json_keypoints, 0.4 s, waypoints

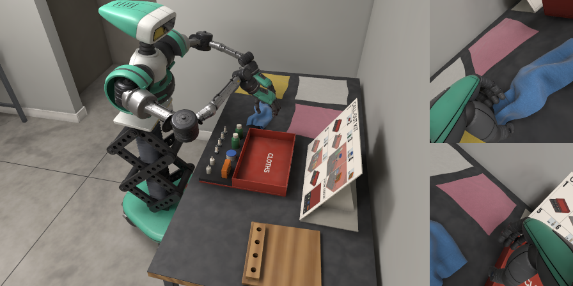R 570 10 126, 0 8 -100, 99 16 1, 47, tips 15 16 124, 21 78 125, 4 77 125, -12 78 121, -28 79 109. L 520 254 34, 0 -9 -100, -98 19 -2, 45, tips 15 -17 124, 21 -77 125, 4 -77 125, -13 -77 122, -28 -79 109. Base. Camera 722 -1254 975, -23 74 -63, 96 26 -5
{"right": {"points": [570.5, 0.1, 245.7, 537.4, 5.0, 125.7, 603.1, 15.6, 126.5], "thumb": [15.2, 15.9, 124.0], "index": [21.1, 77.6, 125.4], "middle": [4.2, 77.3, 125.3], "ring": [-12.4, 77.5, 121.4], "little": [-28.1, 79.3, 109.2]}, "left": {"points": [520.1, 264.4, 153.3, 488.1, 259.8, 33.3, 551.6, 247.7, 34.3], "thumb": [14.7, -17.1, 124.1], "index": [21.2, -76.6, 124.8], "middle": [4.0, -76.8, 125.1], "ring": [-12.9, -77.4, 121.9], "little": [-27.7, -79.4, 109.0]}, "base": [0.0, 0.0, 0.000]}

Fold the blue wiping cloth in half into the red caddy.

{"right": {"points": [570.4, 0.1, 245.7, 537.3, 5.0, 125.8, 603.1, 15.6, 126.6], "thumb": [15.1, 16.0, 124.0], "index": [21.2, 77.4, 125.3], "middle": [4.1, 77.8, 125.4], "ring": [-12.3, 77.6, 121.4], "little": [-28.0, 79.4, 109.1]}, "left": {"points": [520.8, 288.8, 212.4, 488.4, 284.2, 92.4, 552.8, 271.9, 93.4], "thumb": [14.8, -16.3, 124.1], "index": [21.2, -76.9, 124.8], "middle": [4.1, -77.2, 125.0], "ring": [-12.9, -77.8, 121.8], "little": [-27.7, -79.8, 109.0]}, "base": [-0.2, 0.0, 0.000]}
